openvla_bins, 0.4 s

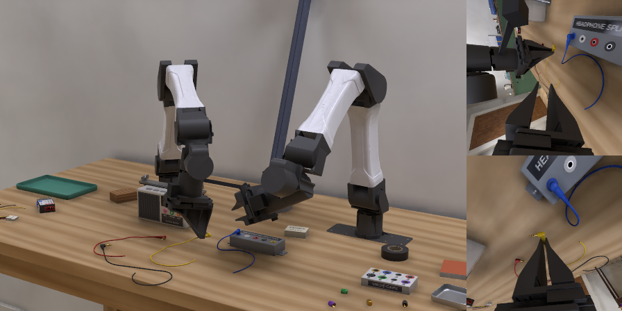R -72 179 1788, -13 98 14, 39 18 -90, 6. L 12 126 1695, -81 36 46, 34 93 -13, 21. Camera 1438, 0 -97 -24

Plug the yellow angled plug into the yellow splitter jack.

147 103 92 83 123 93 0 123 131 134 128 128 127 70
